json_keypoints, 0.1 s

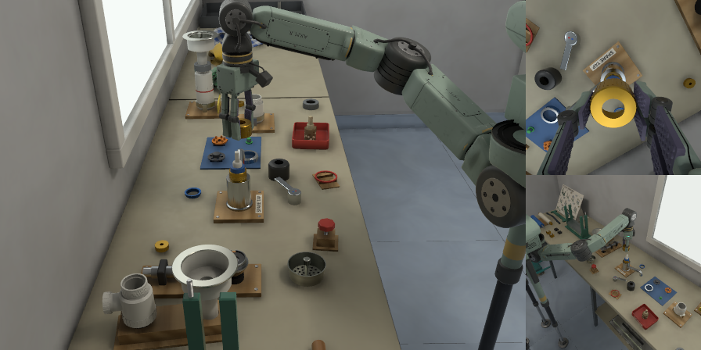R 679 -379 228, 0 1 -100, 70 71 1, 49. Base. Camera 753 729 738, -10 -86 -50, -99 12 -2
{"arm": {"points": [678.5, -380.1, 348.2, 654.6, -403.5, 227.9, 703.0, -354.8, 228.4]}, "base": [0.0, 0.0, 0.000]}

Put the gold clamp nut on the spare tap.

{"arm": {"points": [686.4, -387.8, 330.2, 664.2, -410.2, 210.2, 709.4, -366.4, 210.2]}}
